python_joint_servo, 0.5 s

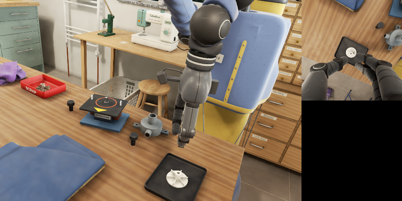R joints 127 3 -120 82 -69 39 -43, 819 96 956, 2 -2 -100, -88 -47 -1, 22, tips 0 -23 177, 15 21 178, -15 21 178. Torso joints 459. Camera 1272 257 1285, -77 -45 -46, -55 83 11
arm.servo_j([2.221, 0.060, -2.097, 1.431, -1.211, 0.680, -0.743])
arm.gripper.move(0.022)
arm.move_thumb(0.000, -0.023, 0.177)
arm.move_index(0.015, 0.021, 0.178)
arm.move_middle(-0.015, 0.021, 0.178)
torso.move(0.459)

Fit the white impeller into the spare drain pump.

arm.servo_j([2.108, 0.034, -2.108, 1.417, -1.179, 0.626, -0.715])
arm.move_middle(-0.015, 0.022, 0.178)
